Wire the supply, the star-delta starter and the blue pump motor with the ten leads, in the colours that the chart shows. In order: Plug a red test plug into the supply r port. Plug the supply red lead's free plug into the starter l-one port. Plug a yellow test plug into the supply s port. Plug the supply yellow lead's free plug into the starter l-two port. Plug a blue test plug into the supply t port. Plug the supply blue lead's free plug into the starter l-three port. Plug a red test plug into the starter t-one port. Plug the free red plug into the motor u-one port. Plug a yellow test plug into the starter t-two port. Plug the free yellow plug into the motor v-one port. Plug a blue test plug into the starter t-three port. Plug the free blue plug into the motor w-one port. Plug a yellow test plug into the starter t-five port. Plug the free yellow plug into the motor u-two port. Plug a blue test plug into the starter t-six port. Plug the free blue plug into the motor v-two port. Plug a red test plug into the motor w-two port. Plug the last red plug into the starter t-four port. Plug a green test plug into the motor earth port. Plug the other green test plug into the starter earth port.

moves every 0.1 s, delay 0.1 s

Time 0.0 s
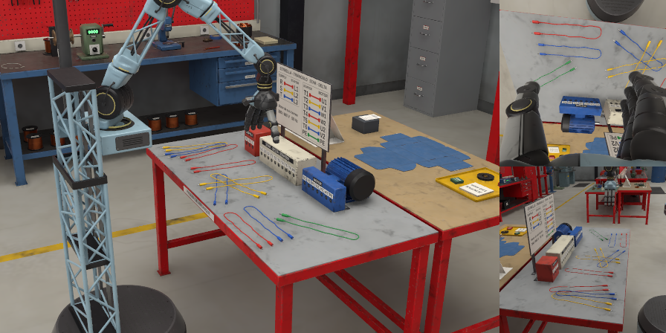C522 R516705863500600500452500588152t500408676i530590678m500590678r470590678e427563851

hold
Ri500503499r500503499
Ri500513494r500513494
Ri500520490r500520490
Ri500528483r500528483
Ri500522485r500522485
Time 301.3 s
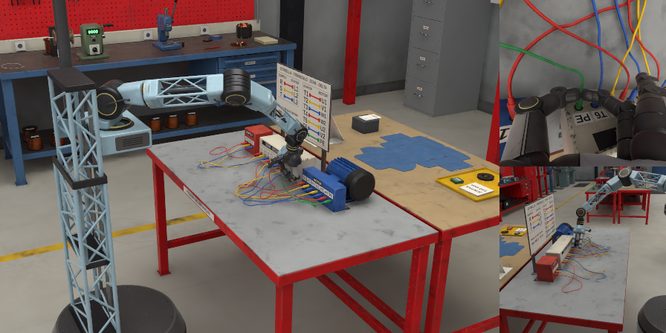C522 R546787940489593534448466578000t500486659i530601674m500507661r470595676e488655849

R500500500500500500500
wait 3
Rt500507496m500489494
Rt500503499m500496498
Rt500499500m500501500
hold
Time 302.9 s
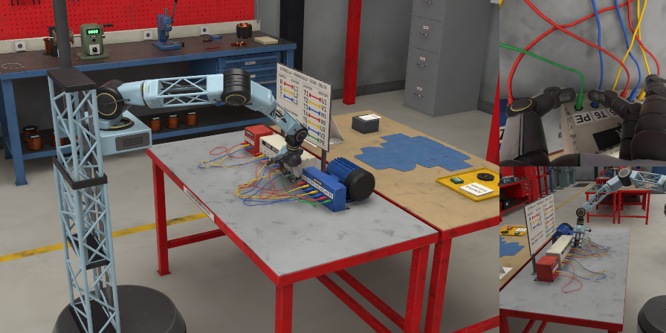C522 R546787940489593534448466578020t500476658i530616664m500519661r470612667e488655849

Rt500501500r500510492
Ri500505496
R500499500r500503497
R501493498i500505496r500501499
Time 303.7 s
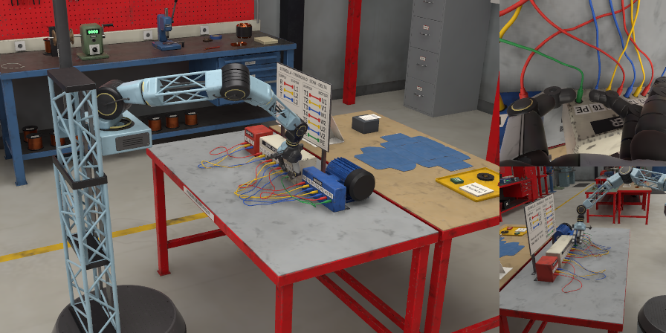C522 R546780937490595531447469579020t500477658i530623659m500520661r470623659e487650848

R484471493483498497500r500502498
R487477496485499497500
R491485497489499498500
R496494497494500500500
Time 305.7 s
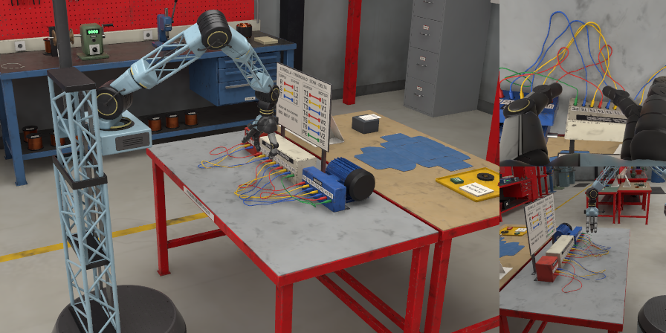C522 R517747923496600505444494583077t500448676i530622659m500549677r470625656e468601855

R477478489
R482483491499500500500
R489490495m500502500
R495495498
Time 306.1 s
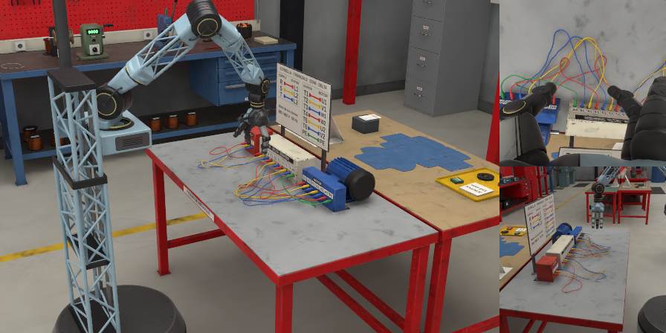C522 R509739918498600504444495583095t500439676i530622659m500558678r470625656e459590852

hold
hold
hold
hold
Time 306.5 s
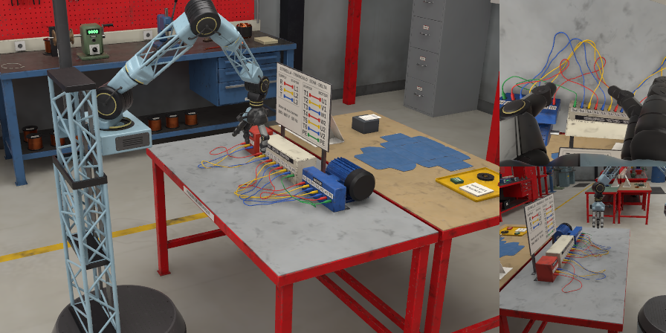C522 R508738918497600504444495583096t500439676i530622659m500558678r470625656e458588852

hold
hold
hold
hold
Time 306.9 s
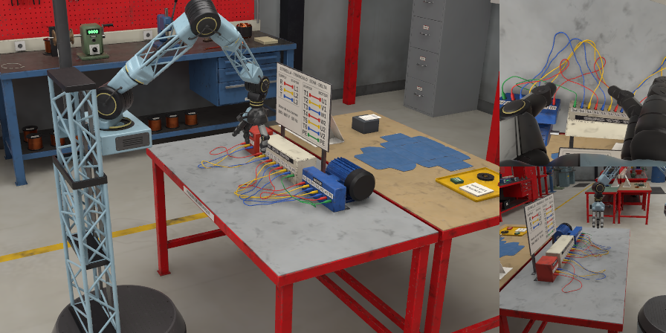C522 R508738918497600504444495583096t500439676i530622659m500558678r470625656e458588852

hold
hold
hold
hold
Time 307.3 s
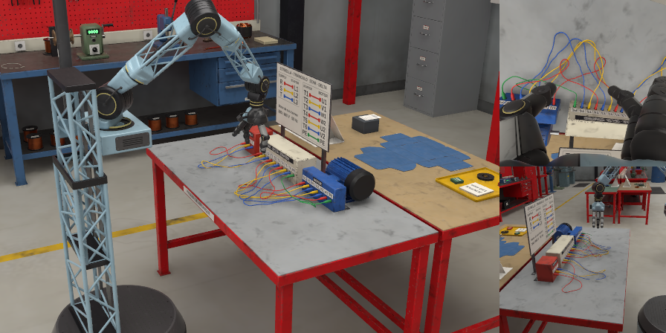C522 R508738918497600504444495583096t500439676i530622659m500558678r470625656e458588852

done
